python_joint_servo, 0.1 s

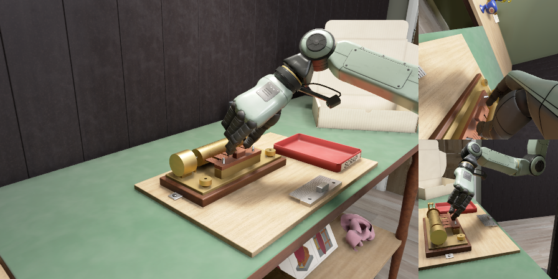R joints -28 4 103 33 -73 -90, 491 342 99, 48 17 -86, -32 95 0, 23, tips 20 27 149, 20 86 150, 8 53 89, -13 49 80. Torso joints 751. Camera -153 732 386, 85 -41 -34, -44 -90 0
arm.servo_j([-0.497, 0.070, 1.798, 0.581, -1.283, -1.579])
arm.gripper.move(0.023)
arm.move_thumb(0.020, 0.027, 0.149)
arm.move_index(0.020, 0.086, 0.150)
arm.move_middle(0.008, 0.053, 0.089)
arm.move_ring(-0.013, 0.049, 0.080)
torso.move(0.751)

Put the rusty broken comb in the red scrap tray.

arm.servo_j([-0.497, 0.064, 1.776, 0.585, -1.259, -1.597])
arm.move_thumb(0.019, 0.027, 0.149)
arm.move_index(0.020, 0.085, 0.150)
arm.move_middle(0.007, 0.053, 0.090)
arm.move_ring(-0.013, 0.048, 0.079)
